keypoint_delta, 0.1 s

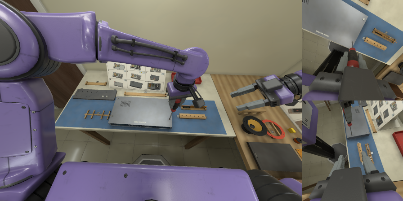R 344 331 227, -70 71 5, 7 0 100, 55. L 109 380 244, 0 100 0, 98 0 19, 30. Base. Head 2 55. Camera 590, 0 82 57, 100 0 0

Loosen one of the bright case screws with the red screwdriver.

R500500500 L501499498469500480532500520 B500500500
